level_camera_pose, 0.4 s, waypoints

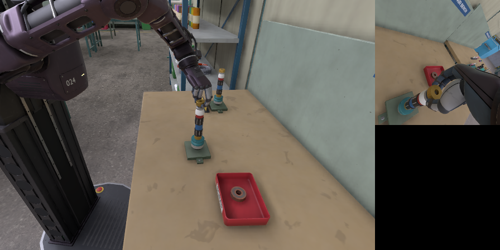R 54 290 584, 0 100 -1, 66 -1 -75, 25, tips 14 19 104, 20 57 105, 5 57 105, -9 36 47, -18 35 43. Camera 506, 2 55 84, 100 -3 0
R513572396500600499566499425025t500500500i500500500m500500500r500500500l500500500

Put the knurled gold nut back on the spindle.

R514572396500600500600500509040t498493500i500507500m500507500r501498505l500498504
